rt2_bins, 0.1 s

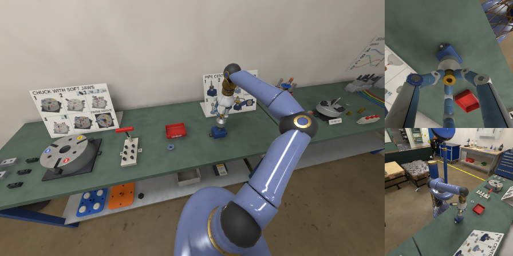R 561 -83 170, 1 -1 -100, -49 87 -1, 21, tips 0 -17 146, 16 9 146, -17 9 146. Base. Head -5 47. Camera 20 143 667, 68 -6 -73, -9 -100 0

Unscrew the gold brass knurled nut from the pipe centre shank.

0 127 128 129 127 128 171 245 128 128 128 128 128 128 128 128 128 128 128 128 128 128
